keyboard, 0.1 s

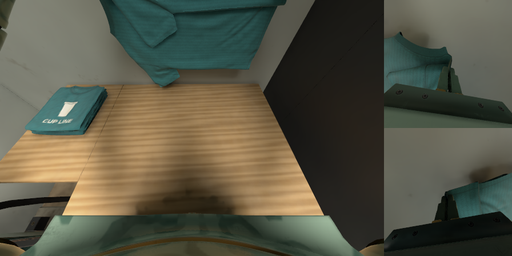R 324 36 634, 0 32 95, -1 95 -32, 4. L -306 41 636, 0 34 94, 0 -94 34, 4. Base. Head 0 55. Camera 566, 0 82 57, 100 0 0

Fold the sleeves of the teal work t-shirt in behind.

R> r1 w1 x4 L> r1 x2
